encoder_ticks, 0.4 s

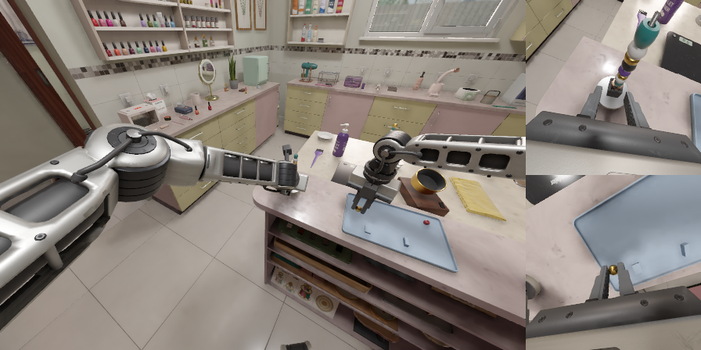R joints 99 63 -115 99 -89 72 -100, 438 -338 783, 0 0 -100, -71 -70 -1, 16. L joints 90 -11 -120 64 -127 41 -101, 569 -158 782, 63 -31 -71, -44 -90 0, 40. Torso joints 310. Base. Camera 125 -10 1194, 77 -8 -64, -11 -99 0
3171,2765,739,3175,1039,2866,912,16,3075,1921,682,2780,607,2512,904,40,310,0,0,2048

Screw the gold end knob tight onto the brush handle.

3240,2674,794,3119,1116,2977,875,12,3020,1896,711,2682,616,2495,824,40,310,0,0,2048
